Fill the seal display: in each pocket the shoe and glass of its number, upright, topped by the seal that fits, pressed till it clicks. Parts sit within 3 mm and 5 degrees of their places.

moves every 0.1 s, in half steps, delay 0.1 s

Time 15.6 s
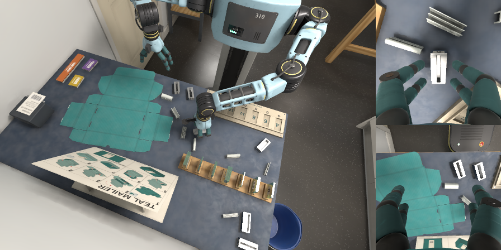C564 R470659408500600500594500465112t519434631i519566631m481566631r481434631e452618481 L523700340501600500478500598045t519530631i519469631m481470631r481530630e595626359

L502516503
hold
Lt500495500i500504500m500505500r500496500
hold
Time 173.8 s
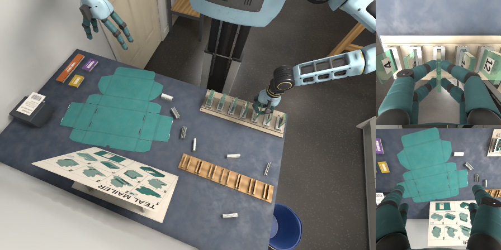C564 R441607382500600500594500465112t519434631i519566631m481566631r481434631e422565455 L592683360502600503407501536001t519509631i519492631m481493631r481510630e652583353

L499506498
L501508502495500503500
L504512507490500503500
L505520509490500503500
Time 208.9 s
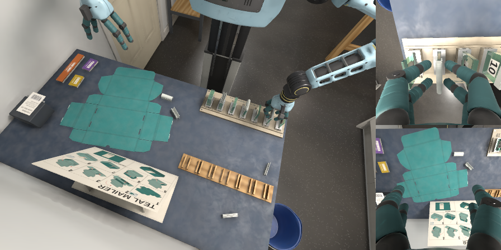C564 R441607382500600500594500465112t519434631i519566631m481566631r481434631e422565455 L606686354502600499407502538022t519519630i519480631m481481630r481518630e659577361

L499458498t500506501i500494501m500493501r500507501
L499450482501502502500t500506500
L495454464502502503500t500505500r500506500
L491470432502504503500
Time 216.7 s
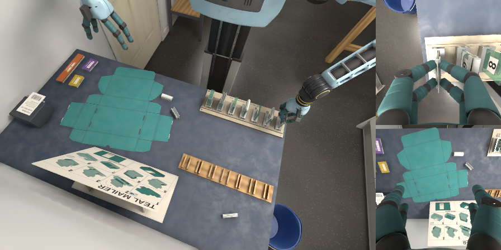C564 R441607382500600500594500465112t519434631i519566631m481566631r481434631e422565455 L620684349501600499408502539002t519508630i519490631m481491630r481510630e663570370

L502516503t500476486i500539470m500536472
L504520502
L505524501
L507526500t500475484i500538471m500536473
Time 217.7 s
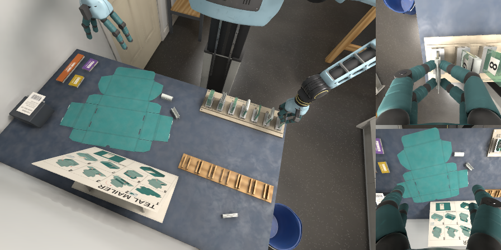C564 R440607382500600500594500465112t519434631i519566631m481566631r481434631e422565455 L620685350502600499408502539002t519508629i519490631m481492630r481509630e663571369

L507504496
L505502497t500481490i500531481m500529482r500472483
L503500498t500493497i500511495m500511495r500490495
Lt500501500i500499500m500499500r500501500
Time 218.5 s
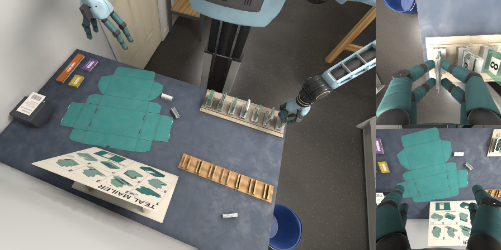C564 R441607382500600500594500465112t519434631i519566631m481566631r481434631e422565455 L621685349501600499408502539009t519512630i519486631m481488631r481513630e663571370

Li500497500r500503501
hold
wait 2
Lt500496500i500505500m500504500r500495500
hold
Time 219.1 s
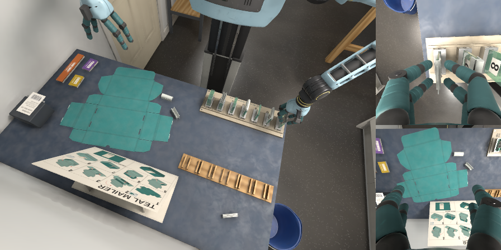C564 R441607382500600500594500465112t519434631i519566631m481566631r481434631e422565455 L620685349501600499408502539019t519517631i519482631m481482631r481518631e663571369

Lt500496500r500495500
Lt500496500i500505500m500504500r500495500
Lt500496500i500505500m500504500r500495500
Lt500496500i500502500m500504500r500499500
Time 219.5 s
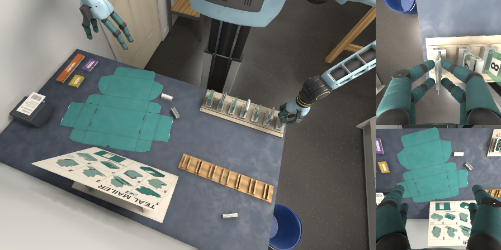C564 R441607382500600500594500465112t519434631i519566631m481566631r481434631e422565455 L620685349501600499408502539009t519513631i519487631m481487631r481513631e663571369

Lt499500500i500499500m500504500r500501500
Lt500498499i500505498m500503499r500495498
Lt500494497i500512495m500508496r500488495
Lt500490495i500516493m500513493r500482492
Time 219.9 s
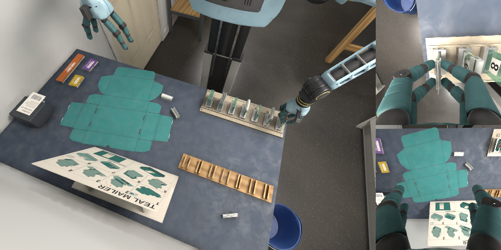C564 R441607382500600500594500465112t519434631i519566631m481566631r481434631e422565455 L620685349501600499408502539007t518511631i519488631m481489631r481512631e663571369

Lt500490495i500516493m500514493r500483492
L499498503
L498498504
L496500505
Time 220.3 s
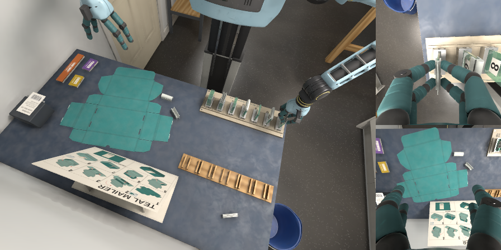C564 R441607382500600500594500465112t519434631i519566631m481566631r481434631e422565455 L620685349501600499408502539004t519509630i519490631m481490630r481510631e663571369

hold
hold
L498500501
hold
hold
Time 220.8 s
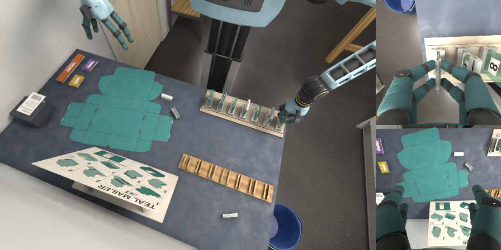C564 R441607382500600500594500465112t519434631i519566631m481566631r481434631e422565455 L620686349502600499408502539004t519510630i519490631m481490630r481510631e663571369

hold
L501500502t500495498i500508497m500507497r500492497
Lt500499500i500501500m500500501r500499500
Lt500502500i500498500m500498500r500502500
Lt500504500i500496500m500496500r500504500
Lt500506500i500494500m500494500r500507500
Lt500506500i500494500m500494500
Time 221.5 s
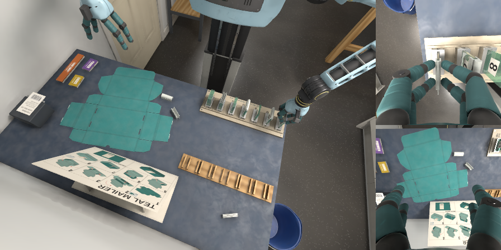C564 R441607382500600500594500465112t519434631i519566631m481566631r481434631e422565455 L620686349501600499408502539010t519513630i519487631m481487631r481513631e663571369

Li500496500m500496500
Lt500502501
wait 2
L501476502
L500456500t500506500i500494500m500494501r500506500
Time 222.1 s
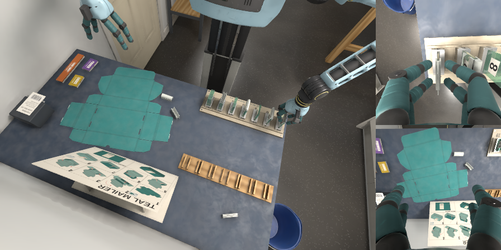C564 R441607382500600500594500465112t519434631i519566631m481566631r481434631e422565455 L620686349501600499408502539020t519518631i519482631m481482631r481518631e663571369

L499442491501502502500t500507500i500493500m500492501r500507500
L498448476502508503500m500493500
L494464446502518503500t500503500
L491482420501530502500
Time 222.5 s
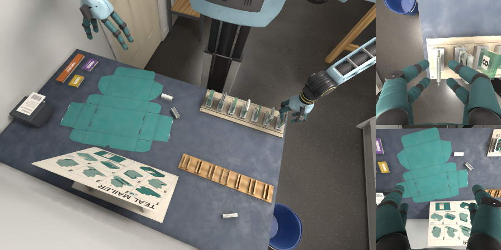C564 R441607382500600500594500465112t519434631i519566631m481566631r481434631e422565455 L620678348501600500409501540032t519524631i519476631m481476631r481524631e665567374

L490500398500538500500i500499500
L489514389500544500500
L488524387498546501500
L488530387498546501500
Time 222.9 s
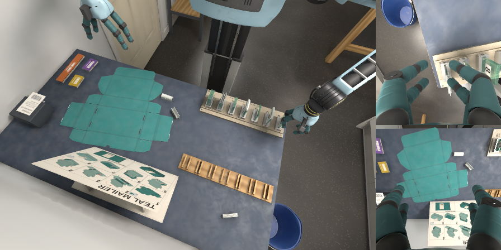C564 R441607382500600500594500465112t519434631i519566631m481566631r481434631e422565455 L618677332500600501419500558034t519525631i519475631m481474631r481525631e662570367

L486532388497546499500
L486534388497546499500e447532424
L488534387497548499500
L490534386497548499500
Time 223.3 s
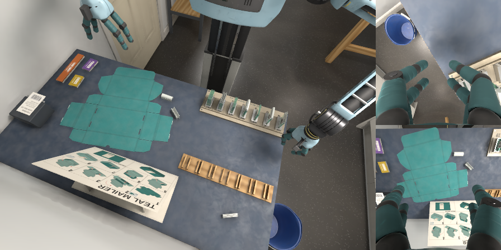C564 R441607382500600500594500465112t519434631i519566631m481566631r481434631e422565455 L616682312500600501438499578035t519525631i519475631m481474631r481525631e655577354

L490534386497546499500
L488534391497540499500
L489530409497530499500
L493522432
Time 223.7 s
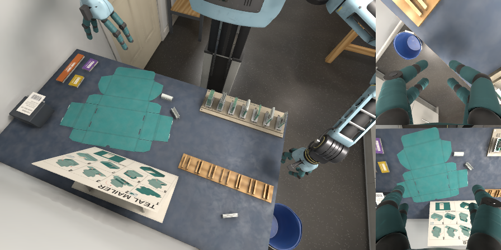C564 R441607382500600500594500465112t519434631i519566631m481566631r481434631e422565455 L614689292500600501461499592035t519525631i519475631m481474631r481525631e642583342

L496512461497508499500
hold
hold
hold
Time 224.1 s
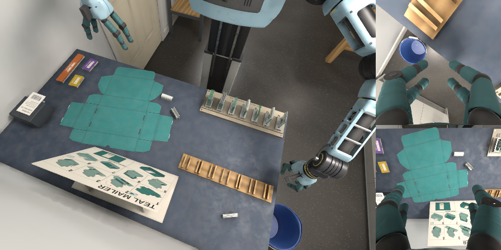C564 R441607382500600500594500465112t519434631i519566631m481566631r481434631e422565455 L612692283500600501468499595035t519525631i519475631m481474631r481525631e635588338

hold
B501500499
L501500502 B507498492
B518494478
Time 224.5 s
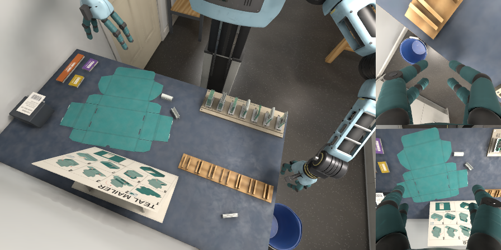C564 R441607382500600500594500465112t519434631i519566631m481566631r481434631e422565455 L612692283500600500469500595035t519525631i519475631m481474631r481525631e635588338

B531490462
B541487450
B547485444
B548484444
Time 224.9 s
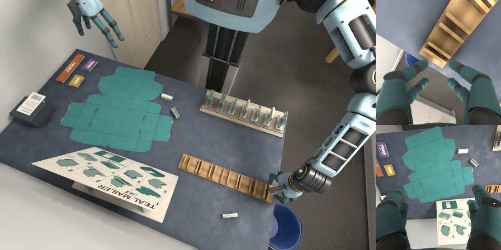C564 R430606384500600500590500456112t519434631i519566631m481566631r481434631e418565458 L592692269500600500478500597035t519525631i519475631m481474631r481525631e618588321

B543485449
B534488458
B522493472
B510497488
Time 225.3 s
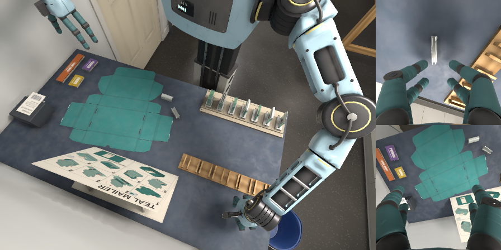C564 R410607386501600501583500444112t519434631i519566631m481566631r481434631e412565463 L554692250501600500492500600035t519525631i519475631m481474631r481525631e590588298

hold
hold
hold
hold
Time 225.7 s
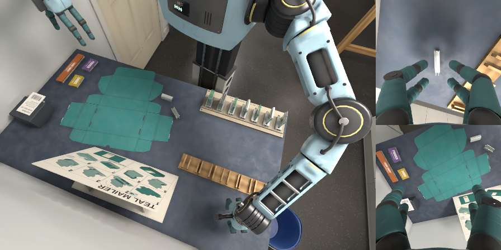C564 R410606389500600500581500442112t519434631i519566631m481566631r481434631e411565464 L550692249500600500494500600035t519525631i519475631m481474631r481525631e585588296

hold
hold
hold
hold
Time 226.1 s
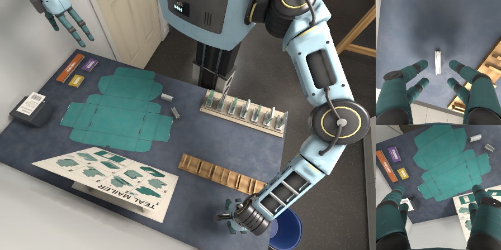C564 R409607388500600500581500442112t519434631i519566631m481566631r481434631e410565463 L549692248500600500494500600035t519525631i519475631m481474631r481525631e585588295

hold
hold
hold
L500500500
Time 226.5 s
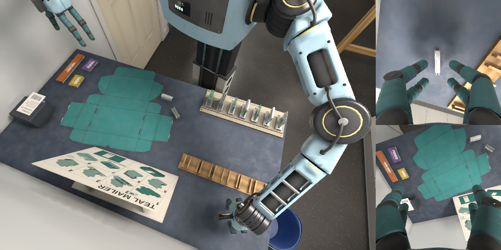C564 R409607388500600500581500442112t519434631i519566631m481566631r481434631e410565463 L550692248500600500494500600035t519525631i519475631m481474631r481525631e585588296

L501510502
L503518501
L501518502
hold
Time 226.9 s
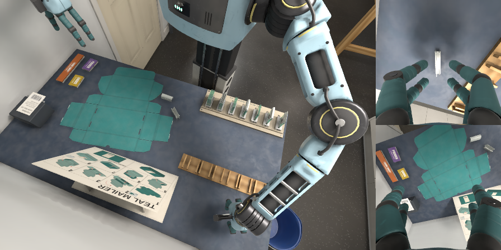C564 R409607388500600500581500442112t519434631i519566631m481566631r481434631e411565463 L550694248500600500494500600035t519525631i519475631m481474631r481525631e584590296

hold
hold
hold
L501510502500498500500t500497499i500504499m500503499r500496499
L500524500t500490497i500514496m500513497r500486496
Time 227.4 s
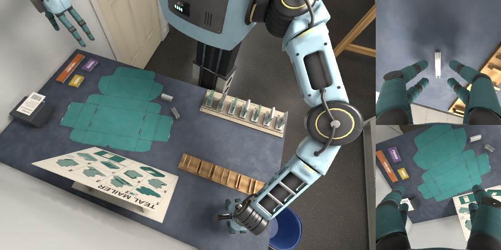C564 R409607388500600500581500442112t519434631i519566631m481566631r481434631e410565463 L549695248500600500494500600035t519525631i519475631m481474631r481525631e583590296

L500538500500496500500t500496499i500505499m500504499r500495499
L503544501t500491498i500514496m500514496r500486496
L501542502t500503502i500495502m500497502r500505502
L502536503
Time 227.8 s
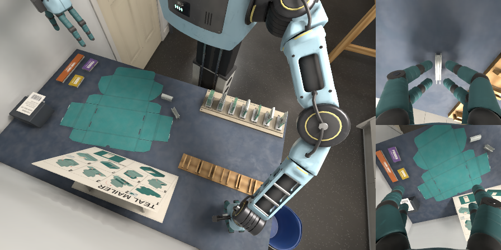C564 R409607388500600500581500442112t519434631i519566631m481566631r481434631e410565463 L549700248500600501492499600018t519518630i519484629m481482629r481516629e580594296

hold
L501508502t500502500m500496501
hold
L501500502t500494500i500505500m500505500r500495500
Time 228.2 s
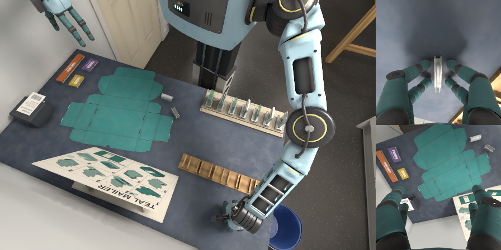C564 R409607388500600500581500442112t519434631i519566631m481566631r481434631e411565463 L550705248500600500492500600027t519522631i519479631m481479631r481521631e576598297

Lt500495500i500505500m500505500
Lt500495500i500505500m500505500r500495500
Lt500495500i500505500m500505500r500495500
Lt500495500i500505500m500505500r500495500
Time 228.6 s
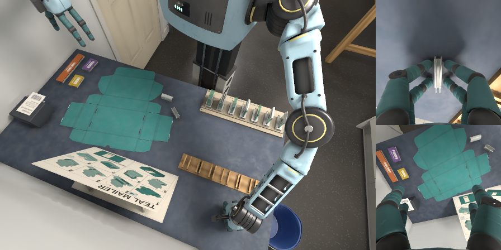C564 R409607388500600500581500442112t519434631i519566631m481566631r481434631e411565463 L549705248500600500492500600018t519517631i519483631m481483631r481517631e576598297

Lt500495500i500505500m500505500r500495500
Lt500495500i500505500m500505500r500495500
Lt500495498i500508497m500508497r500492497
Lt500485492i500523488m500523488r500477488
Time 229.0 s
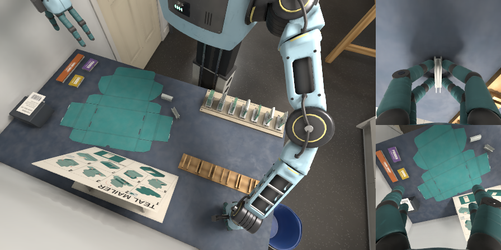C564 R409607388500600500581500442112t519434631i519566631m481566631r481434631e411565463 L550705248500600500492500600010t519512632i519486632m481487632r481513632e576598297

Lt500476486i500536476m500535476r500465476
L501496502t500474484i500538472m500538472r500462472
L502478503t500475485m500537473r500463473
L504458507500498500500t500476485i500537473
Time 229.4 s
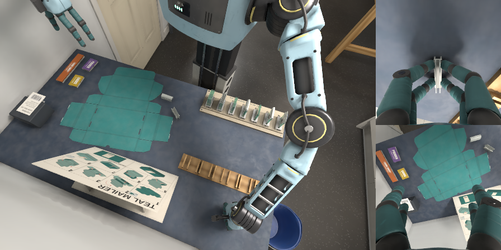C564 R409607388500600500581500442112t519434631i519566631m481566631r481434631e410565463 L549705248500600500492500600006t519510630i519488631m481488631r481511631e576598297

L511448524500492500500
L520446546500484500500
L529452571500472500500
L536454588501464502500
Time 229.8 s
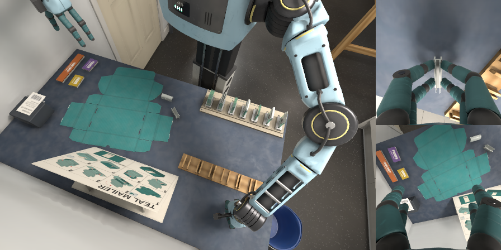C564 R409607388500600500581500442112t519434631i519566631m481566631r481434631e411565463 L551698251500600500488501599006t519510630i519488631m481488631r481511631e585591296

L541456596501458502500
L543456600503456501500
L542458601503454501500
L541458599503454501500
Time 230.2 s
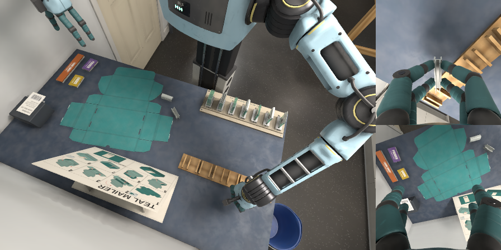C564 R409607388500600500581500442112t519434631i519566631m481566631r481434631e410565463 L557690266500600499466501594006t519510630i519488631m481488631r481511630e601582301

L541458599503454501500
L542458598502454499500
L542460598502454499500
L542460598502454499500
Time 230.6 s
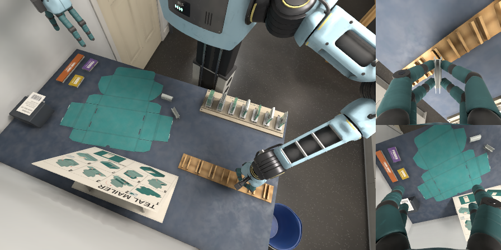C564 R409607388500600500581500442112t519434631i519566631m481566631r481434631e410565463 L564682283500600499442501582006t519510630i519488631m481488631r481511630e613575310

L542460598503456501500
L541460596503460501500e550462568
L535466581503472501500
L525474564502484499500
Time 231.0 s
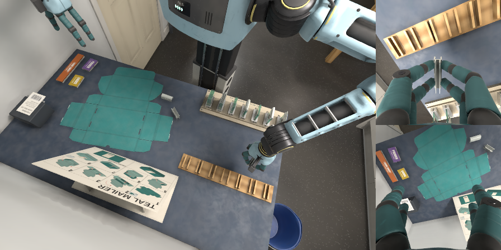C564 R409607388500600500581500442112t519434631i519566631m481566631r481434631e410565463 L571675299500600499423500564006t519510630i519488631m481488631r481511630e623568321

L516484539
hold
Lt500477487r500464474
hold
